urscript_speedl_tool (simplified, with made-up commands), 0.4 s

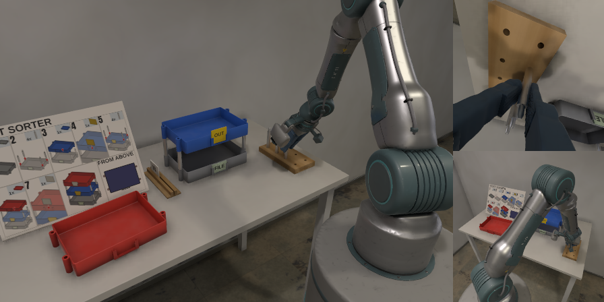R 211 616 1113, -31 87 39, -79 0 -62, 13. Camera 1465, 0 49 87, 100 0 0

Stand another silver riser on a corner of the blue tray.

speedl(in_tool([-0.028, -0.002, -0.043, 0.00, 0.00, 0.00]), a=5)
rq_move(255)
